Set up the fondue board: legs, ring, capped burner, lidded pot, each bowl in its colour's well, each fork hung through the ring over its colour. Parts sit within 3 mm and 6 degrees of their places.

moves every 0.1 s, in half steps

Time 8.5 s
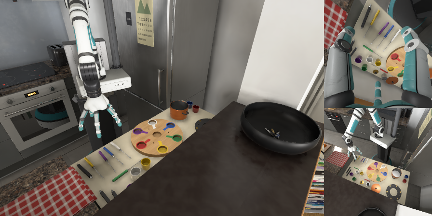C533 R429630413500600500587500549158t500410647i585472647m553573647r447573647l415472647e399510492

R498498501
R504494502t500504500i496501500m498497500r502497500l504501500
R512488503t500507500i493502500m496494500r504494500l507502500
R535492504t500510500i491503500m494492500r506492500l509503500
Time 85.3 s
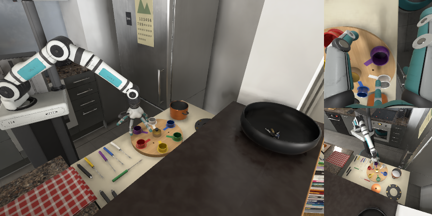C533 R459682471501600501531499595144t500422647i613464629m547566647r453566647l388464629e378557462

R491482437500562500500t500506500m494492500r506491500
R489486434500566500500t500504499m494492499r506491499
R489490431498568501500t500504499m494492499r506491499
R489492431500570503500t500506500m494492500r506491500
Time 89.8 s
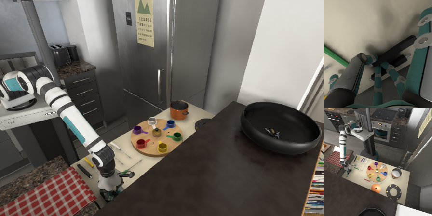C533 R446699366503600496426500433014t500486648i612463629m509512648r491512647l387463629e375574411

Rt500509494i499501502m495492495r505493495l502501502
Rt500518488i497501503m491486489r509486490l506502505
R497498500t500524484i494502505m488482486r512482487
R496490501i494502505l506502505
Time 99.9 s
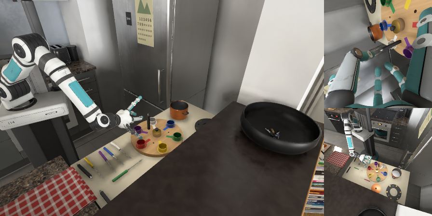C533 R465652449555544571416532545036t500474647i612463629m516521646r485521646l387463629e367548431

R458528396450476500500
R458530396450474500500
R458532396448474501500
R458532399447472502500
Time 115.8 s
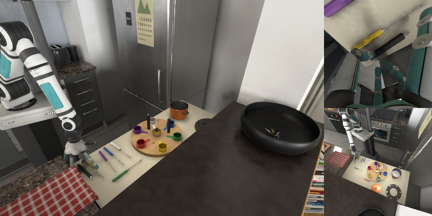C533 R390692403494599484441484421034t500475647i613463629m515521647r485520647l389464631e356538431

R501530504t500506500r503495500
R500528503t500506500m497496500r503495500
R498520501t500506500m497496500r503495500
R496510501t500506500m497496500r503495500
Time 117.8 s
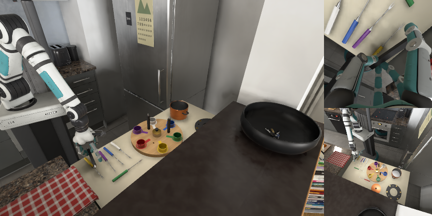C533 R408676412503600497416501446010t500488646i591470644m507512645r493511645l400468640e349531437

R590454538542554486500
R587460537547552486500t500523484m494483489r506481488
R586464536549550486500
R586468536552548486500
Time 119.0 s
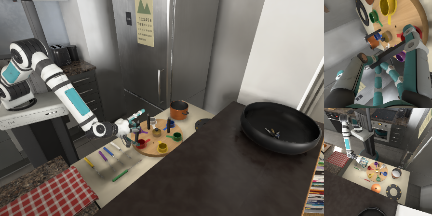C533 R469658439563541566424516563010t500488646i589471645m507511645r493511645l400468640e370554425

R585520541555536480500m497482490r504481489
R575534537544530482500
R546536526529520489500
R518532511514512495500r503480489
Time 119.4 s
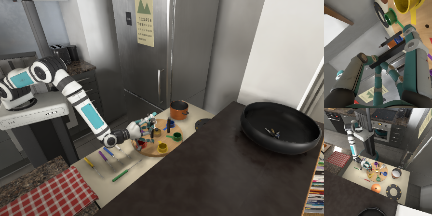C533 R486663447580511560440501580010t500487646i589471645m508511645r493511645l400468640e381571428

R502520503
hold
hold
Rt500524483m498482490r502480490
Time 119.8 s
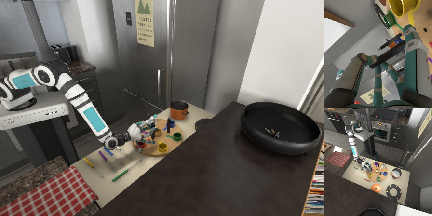C533 R486665447581510558442500581010t500487646i589471645m508511645r493511645l400468640e383574428

hold
hold
Ri500500499
Ri486504505
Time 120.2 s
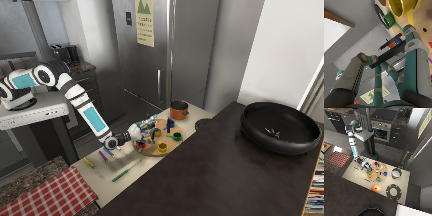C533 R486665447581510558442500581010t500487646i589471645m508511645r493511646l400468640e383574428

hold
Ri486504505
Ri486505504
Ri486505503
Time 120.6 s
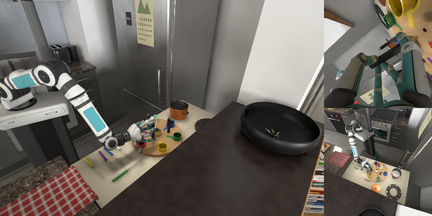C533 R486665447581510558442500581010t500487646i571477652m508511645r493511646l400468640e383574428

Ri486505502
Ri485505502
hold
hold
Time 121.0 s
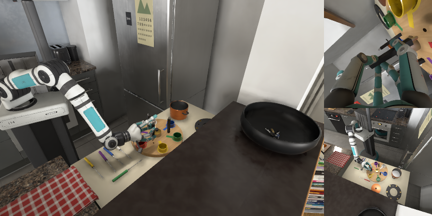C533 R486665447581510558442500581010t500487646i555482654m508511645r493511646l400468640e383574428

R497504500502500496500
R497512500504500495500
R497516500502500493500
R497514500501500494500
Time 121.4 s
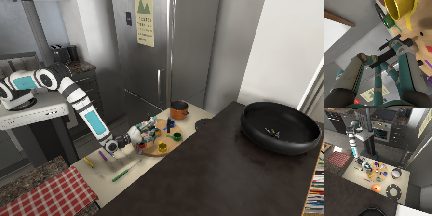C533 R486669447581506558442500581010t500487646i554483654m508511645r493511646l400468640e384578428

R496506501
hold
hold
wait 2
R498500501
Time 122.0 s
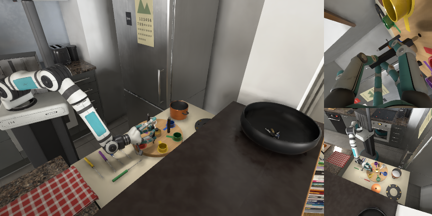C533 R486669447581505558442501581010t500487646i553483654m508511645r493511646l400468640e384579428

R498502501
R498506501
R498510501
R498514501
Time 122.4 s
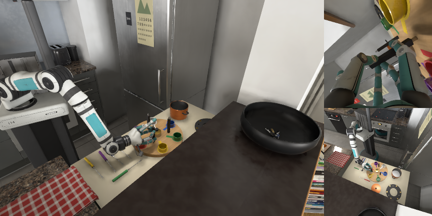C533 R487672447581505558442501581010t500487646i553483654m508511645r493511646l400468640e385581427

R496516501500500497500
R496520501
R497518502
R497508502
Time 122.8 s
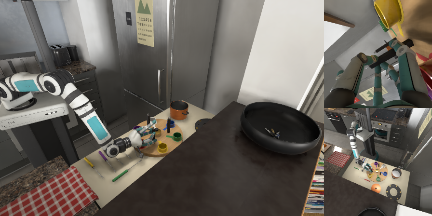C533 R487675447581504558442501581010t500487646i553483654m507511645r492511646l400468640e386584427

R497498502
R497496502
hold
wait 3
Rt500494498i506498498m504505500r496505500
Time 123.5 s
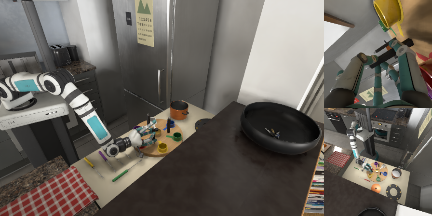C533 R487674447581504558442501581010t500487646i553483654m507511645r492511646l400468640e386584427

Rt500492499
Rt500492499
Rt500491499i505498498m503505500r497505500
Rt500490501i505498497m504505500r496505500
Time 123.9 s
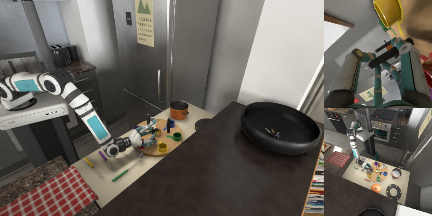C533 R486674447581504558442501581024t500478644i559481652m511516645r489515646l400468640e386584427

Rt500493502i505498497m505506502r496506501
Rt500497502i502499498
Ri499501499
Ri497501499
Ri496501499
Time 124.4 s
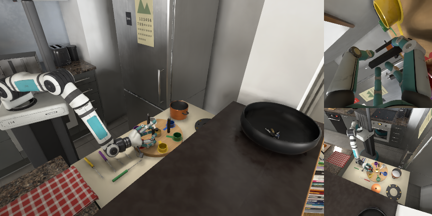C533 R486674447581504558442501581038t500471646i560480649m516521646r485521647l400468640e386584427

Ri496501499
Ri496501499
R498496501i496501499
R497486500i497501499
R497468500i498501499
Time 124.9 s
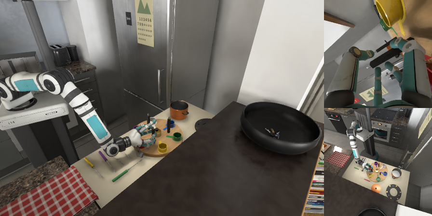C533 R486673447581504558442501581038t500471646i555482647m516521646r485521647l400468640e386583427

R497442500
R498420501
R497410502
R497414502
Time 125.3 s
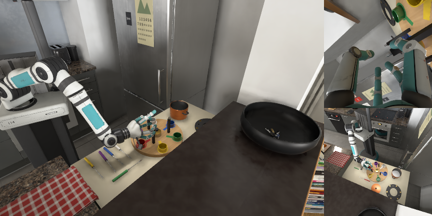C533 R486656447581504558442501581038t500471646i554482647m516521646r485521647l400468640e381570429

R497434500
R497460500
R497482500
R498492501
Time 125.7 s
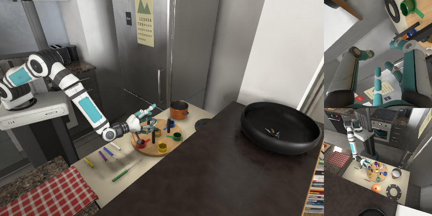C533 R486648447581504558442501581038t500471646i554482647m516521646r485521647l400468640e378563430

hold
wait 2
R496494501492498496500t500497500i549484490m503504500r497504500l489496491
R496488501483494490500t500494500i557481484m505507500r495507500
R494484505471488484500t500491500i547485482m506509500r493509500
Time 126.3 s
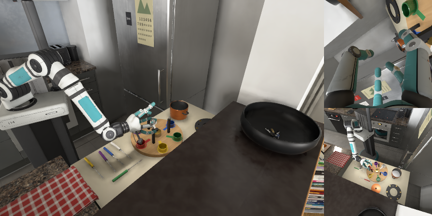C533 R486647447580505559440508580045t500469646i592470643m518524646r483524647l393465634e378562430

R492484506458484476500t500491500i516495489m506508500r494509500l496499496
R492484506450480470500i506498494l497499497
R492486506448478466500l497499497
R490488507445476466500i504499496l497499497
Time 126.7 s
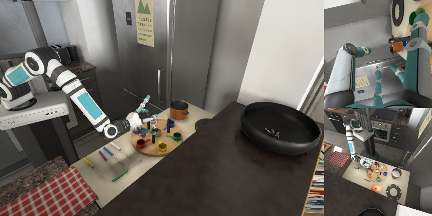C533 R485645448573512567436548561064t500460646i607465634m524532646r477532647l390464632e376560429

R490490507444474464500l496499496
R490488507447472462500
R490490507448472464500
R492490506450472462500
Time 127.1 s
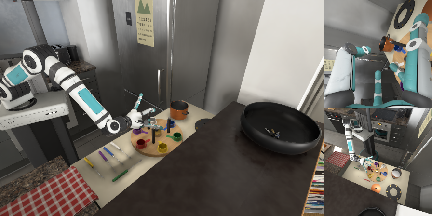C533 R483644450563523574446582520065t500460646i607465635m524532646r477533647l389464631e374558429

R490490507450470462500
R490492507450468462500
R492492509452468461500
R492492509454466462500
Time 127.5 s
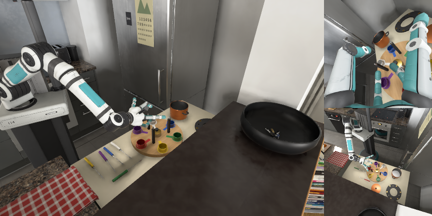C533 R481643452553535577474593476065t500460646i607465635m524532646r477533647l389464631e373556430

R492492509454464462500
R490492507454464462500
R490492507455462463500
R492492509457460462500
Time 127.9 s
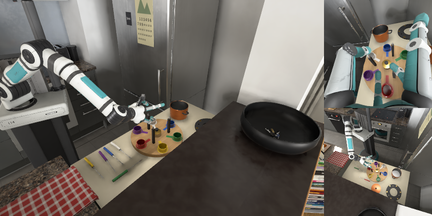C533 R480642453543548576512581442065t500460646i607465635m524532646r477533647l389464631e372554432

R492492509457460462500
R492494509458458464500
R492494509459456465500
R490494507459456465500
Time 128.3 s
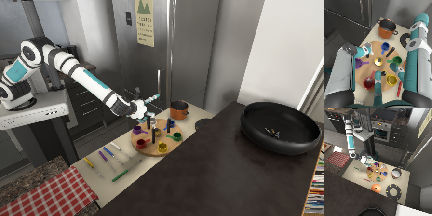C533 R478641455535561571552550431065t500460646i607465635m524532646r477533647l389464631e372551435

R490492507462454466500
R490494510463452467500
R492494509462450468500
R492494509462450468500
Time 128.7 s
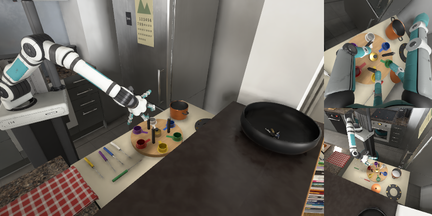C533 R477641456527573563584514448065t500460646i607465635m524532646r477533647l389464631e371549439

R490496510465448469500
R490496510466448471500
R492496509465446473500
R489496508467444475500
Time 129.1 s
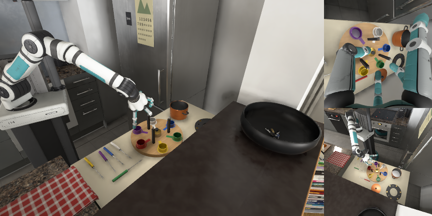C533 R475641457522583551598483486065t500460646i607465635m524532646r477533647l389464631e370547443

R490498510468444477500
R492498509466444478500
R492498509467442479500
R490498510469442481500
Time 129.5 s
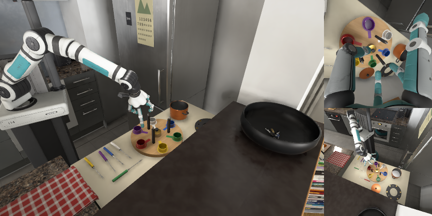C533 R474641459517591537588469535065t500460646i607465635m524532646r477533647l389464631e369545447

R490500510470442483500
R490502510472444486500
R490504507476450488500
R494506505482466493500
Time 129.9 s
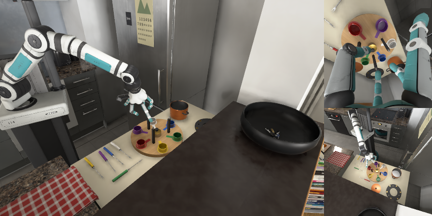C533 R472642460515596524561472574065t500460646i607466635m524532646r477533647l389464631e368544451

R495506504489480498500
R497504502494490499500
hold
hold
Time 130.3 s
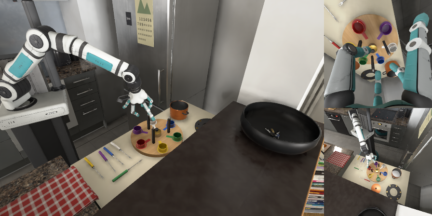C533 R472643461514597520553476581065t500460646i607466635m524532646r477533647l389464631e368544452

hold
B500502500
B500505500
B500510500
B499515500
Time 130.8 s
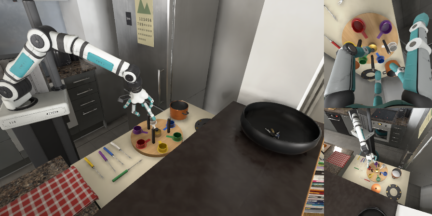C533 R474643461514597520553476581065t500460646i607466635m524532646r477533647l389464631e370544453

B499521500
B499525500
B499530500
B499534500
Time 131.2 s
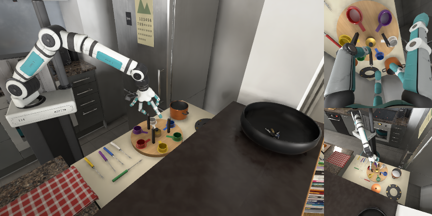C533 R483643467514597520553476581065t500460646i607466635m524532646r477533647l389464631e380544459

B499538500
B499541500
B499545500
B499548500
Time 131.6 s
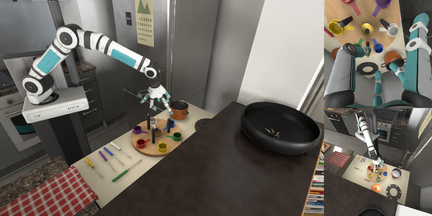C533 R499643476514597520553476581065t500460646i607466635m524532646r477533647l389464631e395544468

B499551500
B499553500
B498555500
B498556500
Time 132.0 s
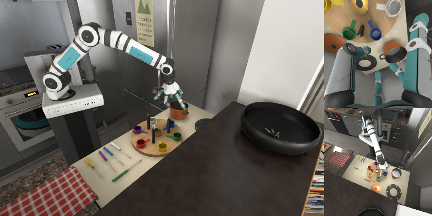C533 R519644488514597520553476581065t500460646i607466635m524532646r477533647l389464631e416544480

B499557500
B499558500
B498558500
B498557500
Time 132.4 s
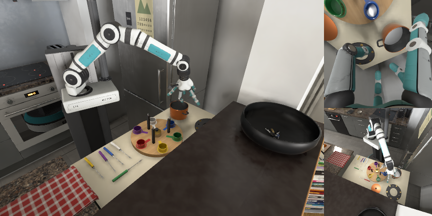C533 R541644501514597520553476581065t500460646i607466635m524532646r477533647l389464631e438544493

B498555500
B499554500
B499552500
B499550500
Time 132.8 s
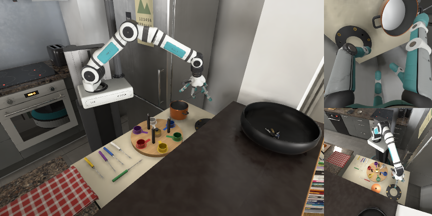C533 R562643514514597520553476581065t500460646i607466635m524532646r477533647l389464631e459544505

B498547500
B498544500
B499540500
B499537500
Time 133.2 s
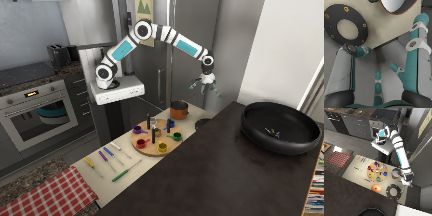C533 R579643524514597520553476581065t500460646i607466635m524532646r477533647l389464631e475544515

B499533500
B499528500
B500523500
B500518500
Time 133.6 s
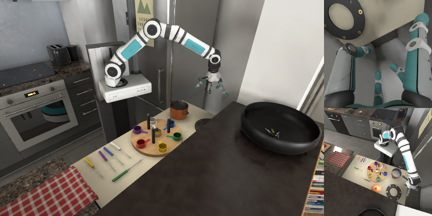C533 R590644530514597520553476581065t500460646i607466635m524532646r477533647l389464631e487544522

B500513500
B500508500
hold
hold
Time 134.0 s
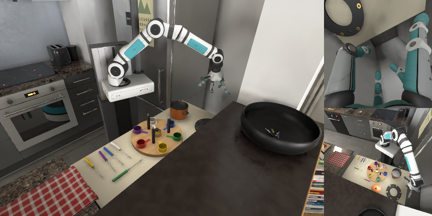C533 R594643532514597520553476581065t500460646i607466635m524532646r477533647l389464631e490544524

hold
R500502493
R503514483
R503540468
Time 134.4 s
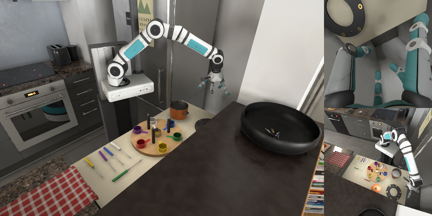C533 R594645530514597520553476581065t500460646i607466635m524532646r477533647l389464631e491545523

R504566458
R504586452
R506598448
R506604448
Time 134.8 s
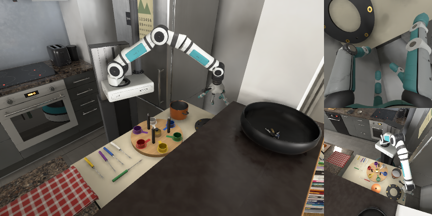C533 R596663520513597520553476581065t500460646i607466635m524532646r477533647l389464631e498554518

R504604452
R502594459
R501582467
R500558480
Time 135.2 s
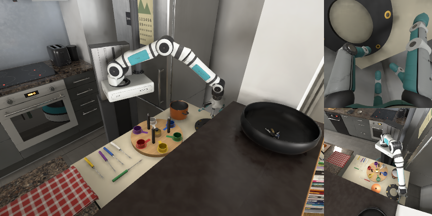C533 R597685510513597520553476581065t500460646i607466635m524532646r477533647l389464631e505567512

R500536490
R498514497
hold
hold
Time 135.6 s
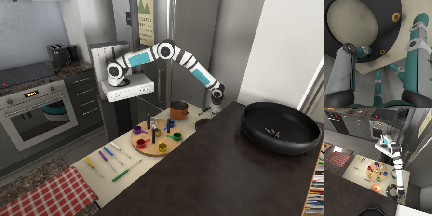C533 R597690509514597520553476581065t500460646i607466635m524532646r477533647l389464631e506570511

hold
R498498501
hold
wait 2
R496514501500498500500
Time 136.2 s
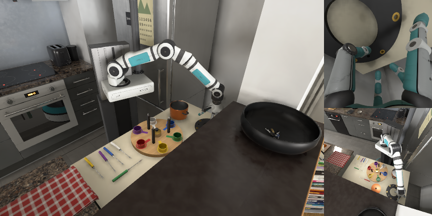C533 R597691509514597520553476581065t500460646i607466635m524532646r477533647l389464631e506571512

R494532499
R494530499
R497514502500500500500
R499504506
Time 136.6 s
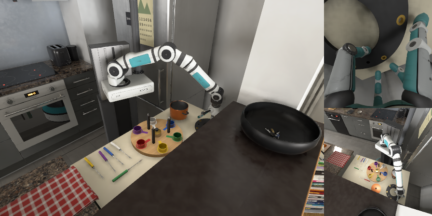C533 R597696509513597520553476581065t500460646i607466635m524532646r477533647l389464631e508574511

R504498509
R510498520
R515498531
R522498541
